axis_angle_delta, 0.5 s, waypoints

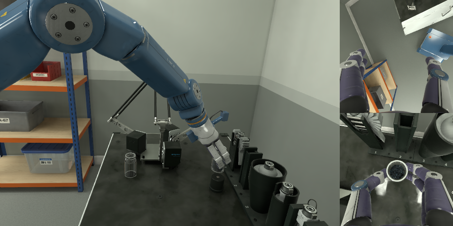R 662 -508 113, 45 -27 -85, -53 -85 -1, 32, tips 0 -24 145, 12 25 147, -12 25 147. L 549 230 463, 27 -15 -95, -91 -36 -20, 126, tips 0 75 145, 12 -74 147, -12 -74 147. Camera 110 -767 460, 73 60 -34, 65 -76 5

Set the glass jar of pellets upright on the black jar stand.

right position: 0.2 -0.2 -1.7; rotation: -0.85 -0.40 -0.34 0.2; gripper: 1.7; thumb: 0.0 1.5 -0.5; index: 0.0 -1.3 -0.3; middle: 0.0 -1.3 -0.3
left position: -0.1 0.0 0.0; rotation: -0.69 0.70 -0.18 0.1
